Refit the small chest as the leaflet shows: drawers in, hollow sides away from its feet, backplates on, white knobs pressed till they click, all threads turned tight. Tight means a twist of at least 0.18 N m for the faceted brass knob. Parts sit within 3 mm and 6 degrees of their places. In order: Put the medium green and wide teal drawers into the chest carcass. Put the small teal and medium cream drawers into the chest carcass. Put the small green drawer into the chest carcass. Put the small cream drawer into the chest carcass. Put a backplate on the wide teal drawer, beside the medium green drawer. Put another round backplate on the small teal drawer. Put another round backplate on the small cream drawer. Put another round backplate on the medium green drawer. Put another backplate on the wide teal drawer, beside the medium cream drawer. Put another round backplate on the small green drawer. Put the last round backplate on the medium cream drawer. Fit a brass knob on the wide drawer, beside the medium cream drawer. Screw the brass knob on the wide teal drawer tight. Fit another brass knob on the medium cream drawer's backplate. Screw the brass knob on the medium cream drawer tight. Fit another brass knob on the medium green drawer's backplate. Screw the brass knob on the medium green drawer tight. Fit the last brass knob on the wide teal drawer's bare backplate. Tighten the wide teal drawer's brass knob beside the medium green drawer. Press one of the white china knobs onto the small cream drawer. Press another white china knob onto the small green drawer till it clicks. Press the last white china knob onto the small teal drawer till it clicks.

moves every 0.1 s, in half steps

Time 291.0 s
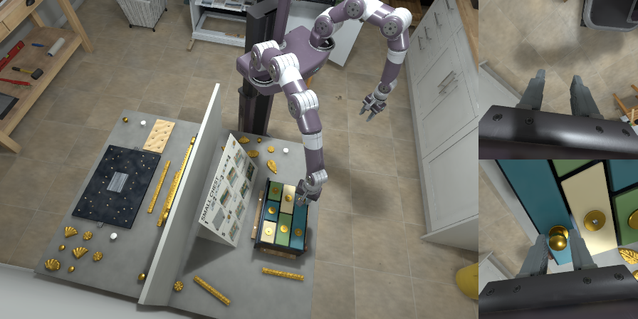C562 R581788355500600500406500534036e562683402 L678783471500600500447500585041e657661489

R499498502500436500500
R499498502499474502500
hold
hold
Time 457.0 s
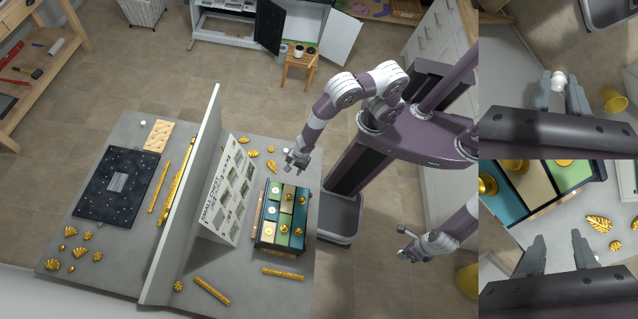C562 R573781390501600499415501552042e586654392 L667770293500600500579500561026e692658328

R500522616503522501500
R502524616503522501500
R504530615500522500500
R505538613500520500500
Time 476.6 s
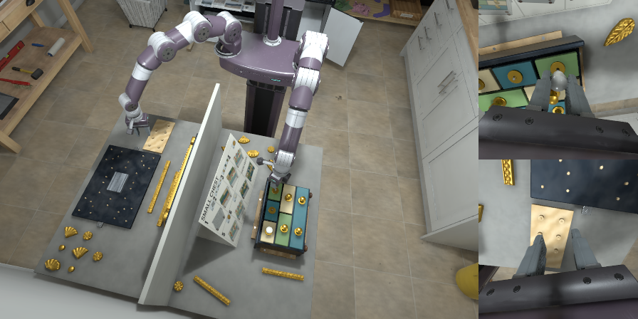C562 R392784437500600500401500488042e433679469 L552776367500600501555499584026e564672418

L524524495
L510508499
L504498501500500500500
hold
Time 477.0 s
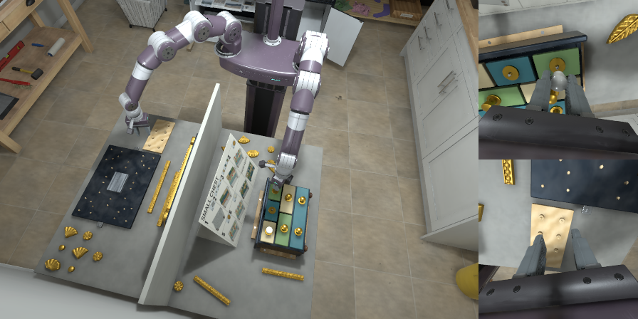C562 R392784437500600500401500488042e433679469 L554778366501600500553499585026e566675417

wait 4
L502498501
hold
hold
L502522499
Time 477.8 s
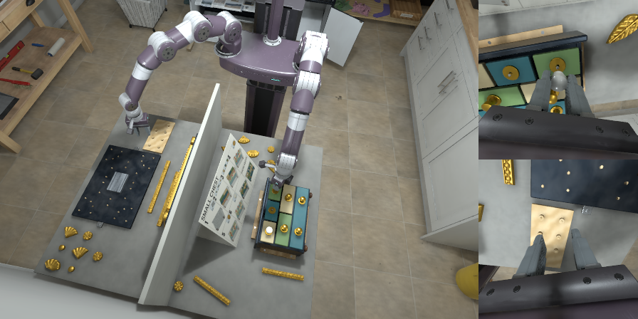C562 R392784437500600500401500488042e433679469 L554778366501600500553499585026e566675417

L500540500
L500538500
L502520499
L503512503
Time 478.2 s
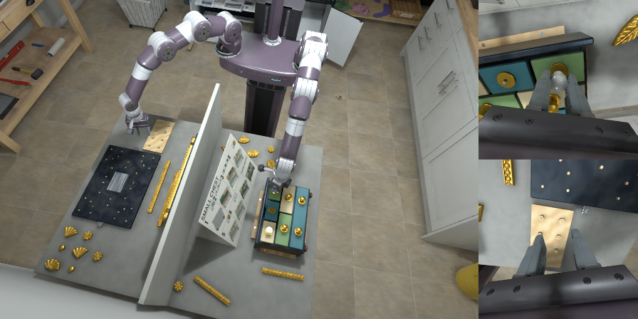C562 R392784437500600500401500488042e433679469 L553785365501600500553499585026e565681416

L503510503
L503512503
L502514501
L502516501
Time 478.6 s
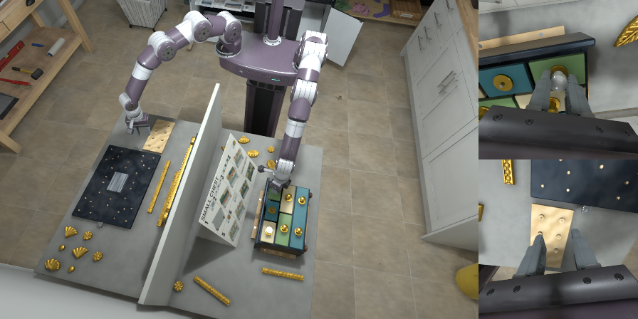C562 R392784437500600500401500488042e433679469 L553787366501600500553499585026e565683416

L502516501
L503520503
L503524503
hold
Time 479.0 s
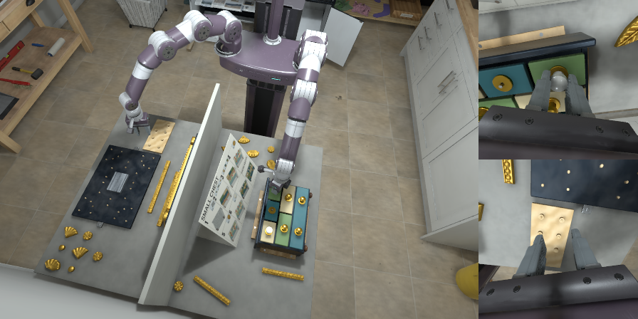C562 R392784438500600500401500488042e433679469 L553788366501600500553500585026e565685416

hold
hold
hold
L502504501
L502492501
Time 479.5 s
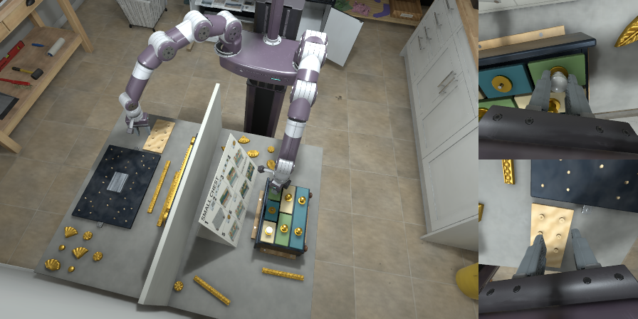C562 R392784437500600500401500488042e433680469 L553788366501600500553500585026e565685416

L502488501
hold
hold
hold
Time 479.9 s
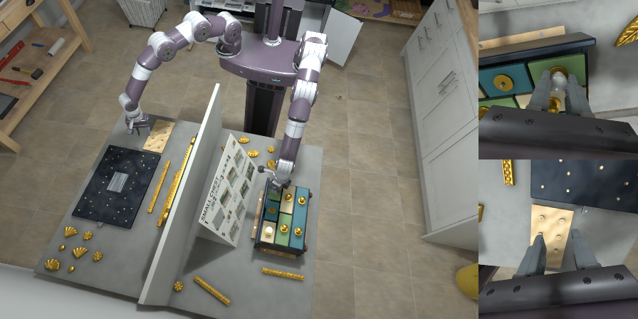C562 R392784437500600500401500488042e433679469 L553787366501600500553499585026e565683416

hold
hold
L502504501
L502510501
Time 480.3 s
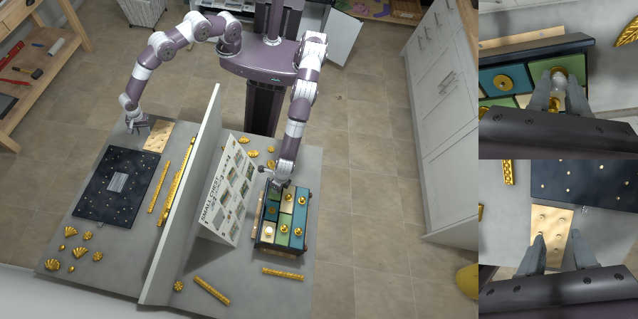C562 R392784437500600500401500488042e433679469 L553788366501600500553499585026e565683416

hold
hold
hold
hold
L503502503500500500514
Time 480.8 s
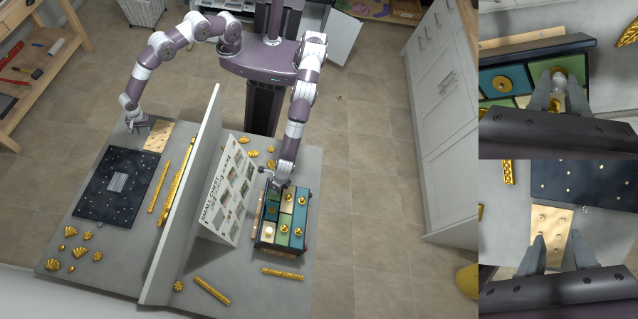C562 R392784437500600500401500488042e433679469 L553788366501600500553500585026e565684416

hold
hold
L502498501
R507496510500502500500 L502486501
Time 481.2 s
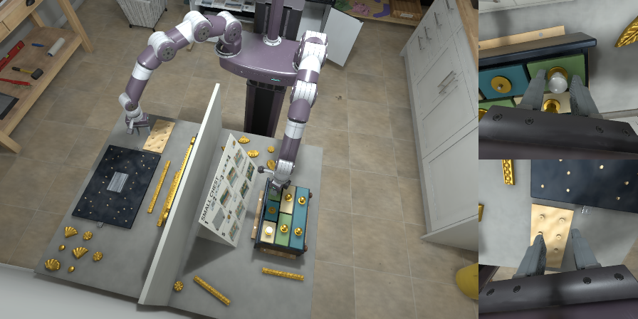C562 R392784437500600500401500488042e433679469 L554789366501600500553499585040e565684416

R514492525500506500500 L501468502
R510504545500512500500 L501450502
R496532564500516500500 L502440501
R480552573500518500500 L502428499
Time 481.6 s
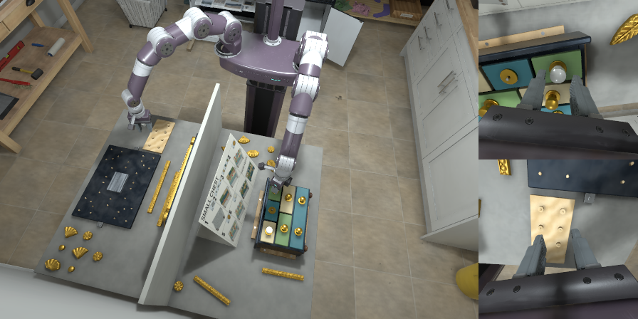C562 R392786445500600500400500495042e431677473 L554780366501600500553500585040e566677417

R468558573500516500500 L499414498
R458554569501516502500 L499404498502500501500
R453552571501516502500 L502400499
R451546573501516502500 L504404501
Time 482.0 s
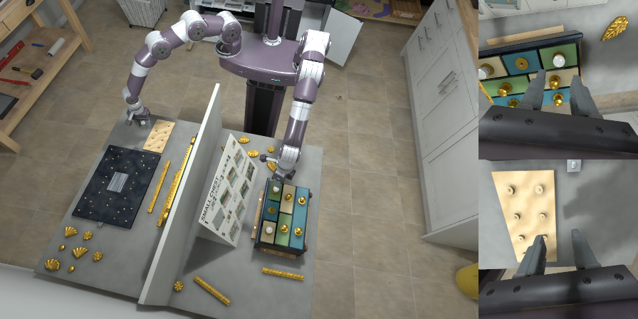C562 R384798460501600500400501508042e425688481 L553761365500600500553500585040e567663420

R452540575501518502500 L504416505
R459534571501516502500 L504440507
R469532557501514502500 L504470505
R482524537501510502500
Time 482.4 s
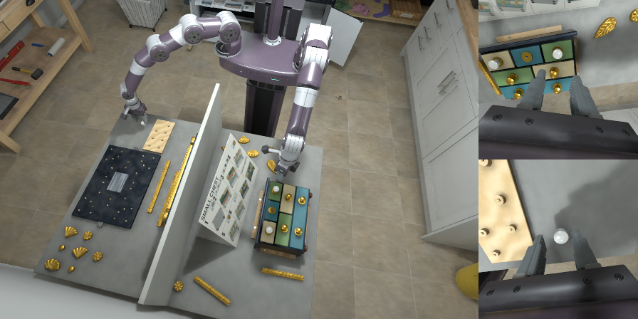C562 R375807474501600500402501519042e421699490 L553749366500600500553500585040e568655423

R492510515
hold
hold
hold
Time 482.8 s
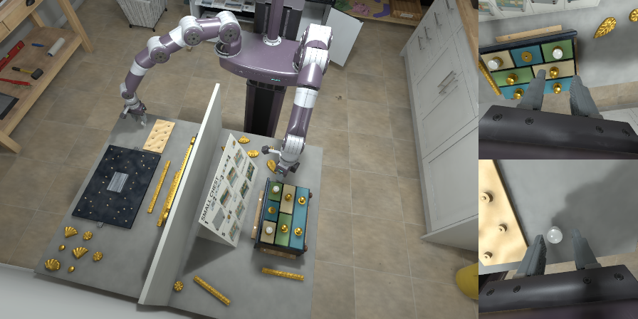C562 R374808476500600500402500521042e421701491 L553749366500600501553499585040e568655423

hold
hold
R504498499
hold
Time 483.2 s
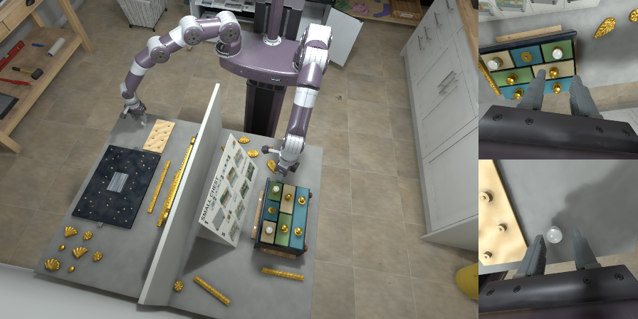C562 R374809476500600500402500521042e421701491 L553749366500600501553499585040e568655423

hold
hold
R507510504
R514524506498500499500
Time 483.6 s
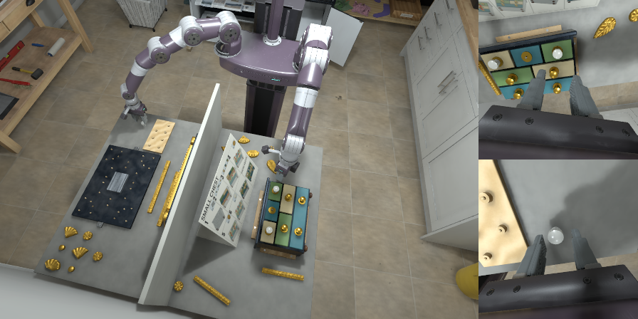C562 R375810476500600500402500521042e421702491 L553749366500600501553499585040e568655423

R512532507
R505530503
R502518501
hold
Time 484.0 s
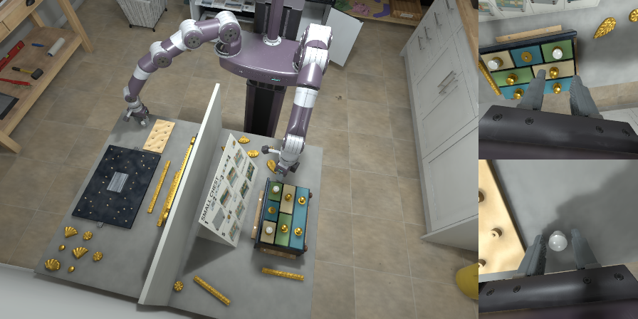C562 R376816476501600499402501521042e422708492 L553749366500600501553499585040e568655423

hold
hold
R502498501500500500460
R502498501500500500460
R502498501500500500465
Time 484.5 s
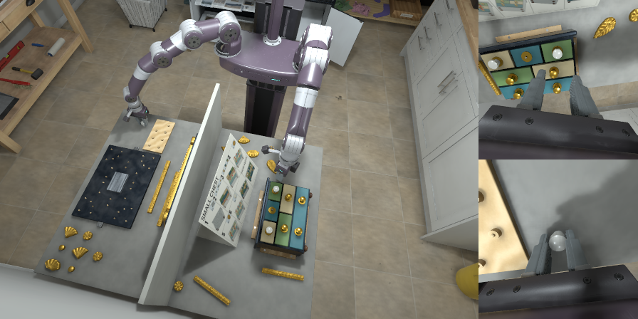C562 R376816476501600500402501521026e422708492 L553749366500600501553499585040e568655423

hold
R508488514501506502500
R520470538501516502500
R532460563500528500500
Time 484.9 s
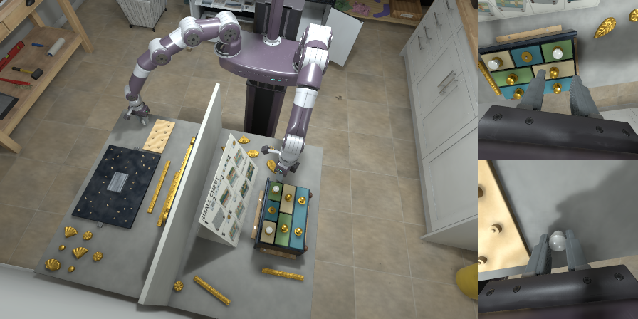C562 R377813479500600500403500526026e421703493 L553749366500600501553499585040e567655423

R543460585499534498500
R547464599499534498500
R545466601500530500500
R543466602502526499500
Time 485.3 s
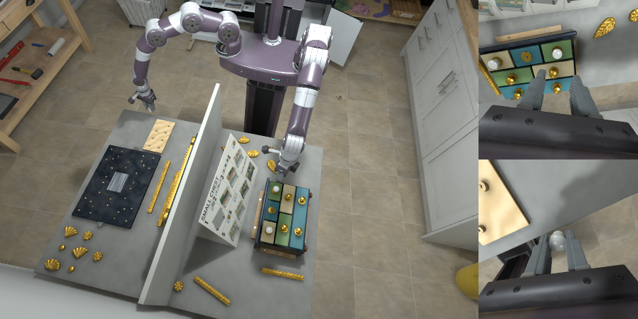C562 R386806498499600499412500547026e420687504 L553749366500600501553499585040e568655423

R542462602502520499500
R539460601501512498500
R537458602501508498500
R537456602502508499500
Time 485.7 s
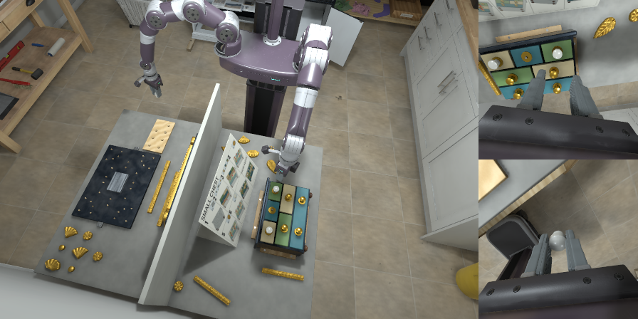C562 R393798518500600499417500556026e422677518 L553749366500600501553499585040e567655423

R538454599502510499500
R540452599502516499500
R544454597499524498500
R546456590499528498500
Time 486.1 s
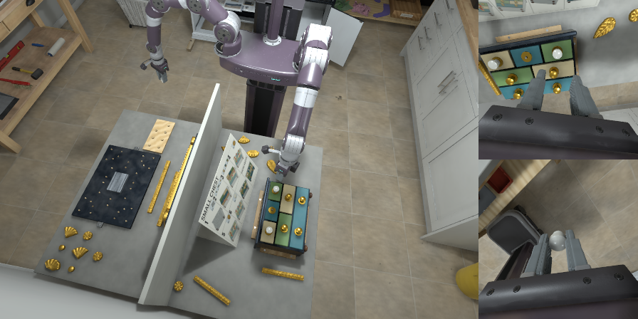C562 R401789538499600499424500566026e427667533 L553749366500600501553499585040e567656423

R543462581501532498500
R533472559502526499500
R518486530502514499500
hold
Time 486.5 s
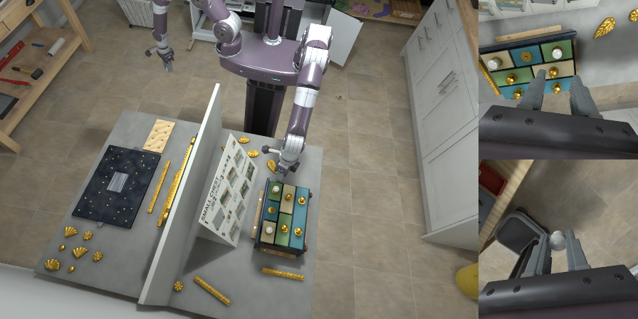C562 R408783550500600499437500577026e432661541 L554749366500600501553499585040e567656423

hold
hold
hold
B500501501
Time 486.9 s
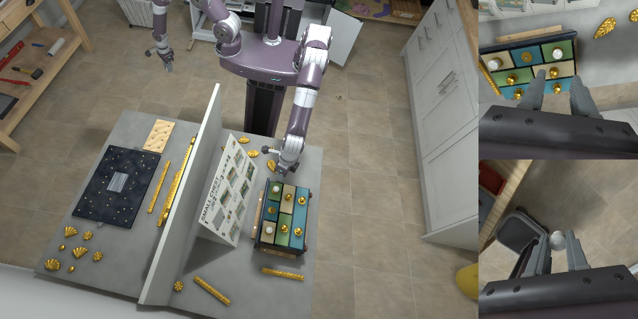C562 R408784550500600500437500578026e432661541 L553749366500600501553499585040e567656423

B501503511
B502508529
B503512546
L507502496501498502500 B503514554
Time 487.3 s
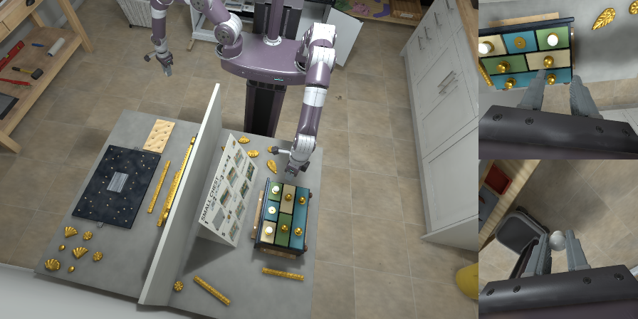C562 R408784539500600500431501573026e433661531 L566748366501600501547499588040e577656423

B503514552
L502498502 B502511541
B501506523
B501504515
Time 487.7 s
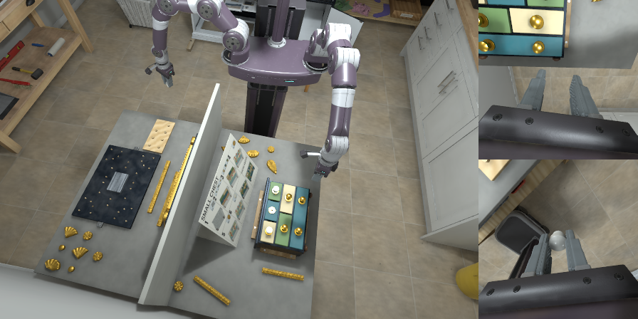C562 R412783520500600500423500564026e436661516 L590749367499600501535499594040e592655426

B502506523
B503509540
B504512551
B504513551
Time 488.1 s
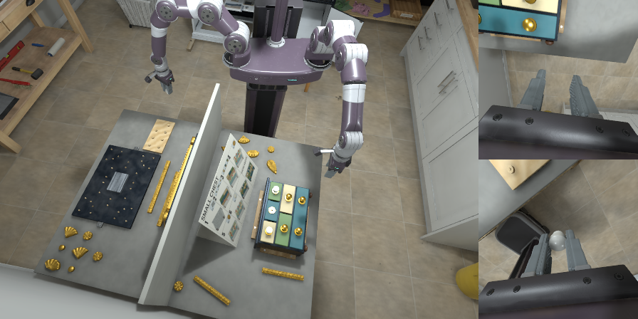C562 R413784505500600500417501556026e440661503 L606748371500600501526499597040e604656429

B504511540
B502506522
B501503514
B502504524
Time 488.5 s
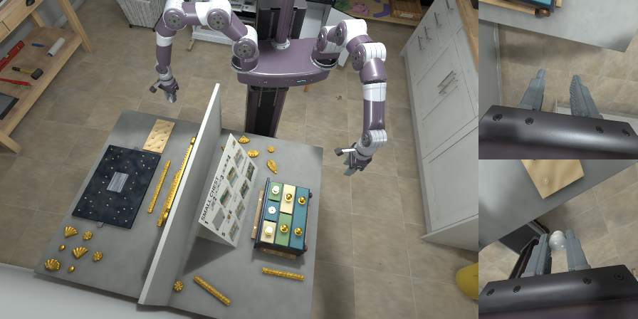C562 R419783492500600500413500549026e445661493 L623749374499600501518499598040e614655433

B505506541
B506508551
B505508547
B504507533
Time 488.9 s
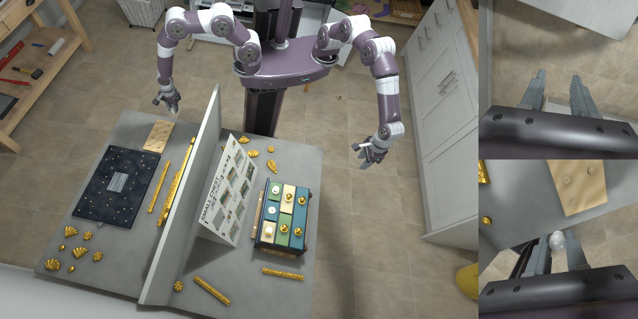C562 R425783473500600500407500537026e451661477 L642749382499600501505499600040e627656439

B502503517
B502502516
B504503530
B506505547
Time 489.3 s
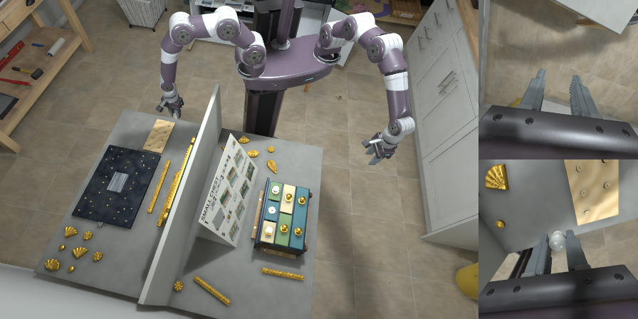C562 R429784464501600499405501531026e455661469 L651748388500600500498500600040e633655443

B508506558
B509506561
B508506555
B505505542
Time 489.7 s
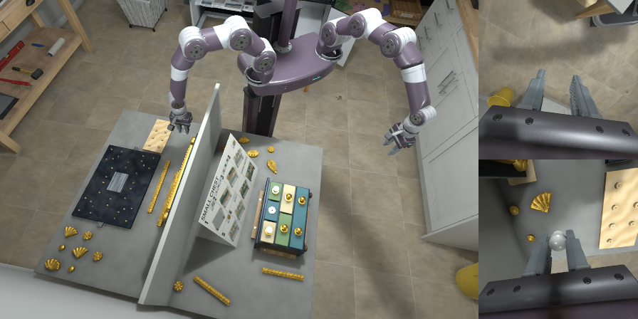C562 R443783439500600500401500515026e467661449 L675749401499600501481499598040e647656453

B503503523
hold
R496500503498500499500
hold
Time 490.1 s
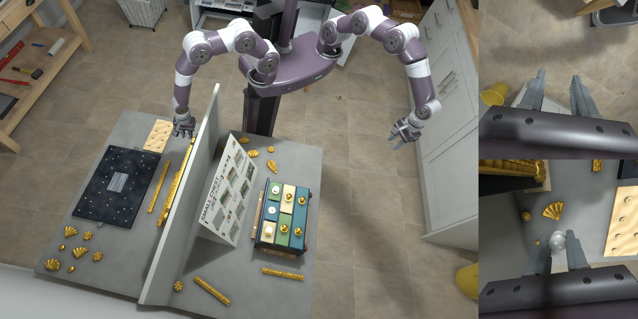C562 R446784434500600500401500511026e470661445 L679748406499600500477499597040e649655456

hold
hold
hold
hold
